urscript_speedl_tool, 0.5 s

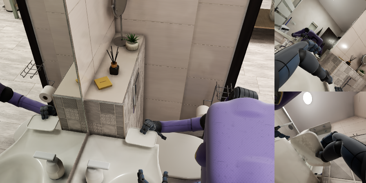R 36 1056 874, -60 -14 -79, 9 -99 11, 0, tips 17 33 105, 26 47 106, 7 47 106. L 64 909 549, -15 0 99, 96 24 15, 83, tips 17 11 104, 26 -92 107, 7 -92 107. Camera 1985, 0 67 75, 100 0 0

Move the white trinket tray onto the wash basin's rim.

speedl(in_tool([-0.001, -0.027, -0.001, 0.05, 0.05, 0.01]), a=5) # right
rq_move(255) # right
set_thumb([0.000, 0.000, 0.000]) # right
set_index([0.000, 0.000, 0.000]) # right
set_middle([0.000, 0.000, 0.000]) # right
speedl(in_tool([0.000, 0.001, -0.001, 0.00, 0.00, 0.00]), a=5) # left
rq_move(0) # left
set_thumb([0.000, 0.000, 0.000]) # left
set_index([0.000, 0.000, 0.000]) # left
set_middle([0.000, 0.000, 0.000]) # left
